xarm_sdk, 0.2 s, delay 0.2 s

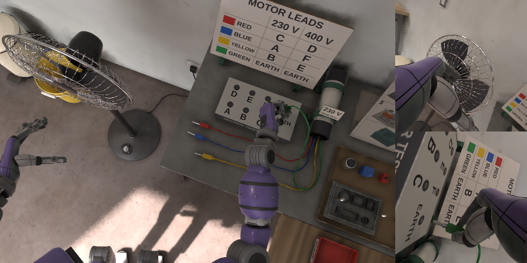R 694 -567 134, 48 -80 -37, 86 51 2, 4, tips 17 32 125, 16 56 126, 6 45 63, -10 43 56. L 490 79 350, 49 -72 -49, -81 -58 4, 96, tips 15 12 123, 21 -106 124, 4 -106 125, -13 -107 122. Base. Camera 352 -292 1132, 24 1 -97, 8 -100 1
right.set_servo_cartesian([694.2, -567.0, 134.3, 176.4, 68.3, 117.3])
right.set_gripper_position(32)
right.move_thumb(16.6, 31.6, 124.9)
right.move_index(16.0, 55.6, 125.7)
right.move_middle(6.3, 45.0, 62.7)
right.move_ring(-10.1, 42.8, 55.5)
left.set_servo_cartesian([490.5, 79.1, 349.7, 175.4, -60.6, -50.2])
left.set_gripper_position(850)
left.move_thumb(15.0, 12.0, 123.1)
left.move_index(21.1, -105.6, 124.2)
left.move_middle(4.0, -106.2, 125.3)
left.move_ring(-12.6, -106.9, 121.5)
base.move(0.0, 0.0, 0.0)

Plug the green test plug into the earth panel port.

right.set_servo_cartesian([700.9, -574.7, 117.6, 176.3, 69.1, 117.5])
right.set_gripper_position(0)
right.move_thumb(17.7, 45.6, 120.9)
right.move_index(18.0, 43.6, 121.7)
right.move_ring(-10.1, 43.8, 55.6)
left.set_servo_cartesian([490.6, 79.2, 349.7, 175.4, -60.6, -50.2])
base.move(-0.1, 0.0, 0.0)
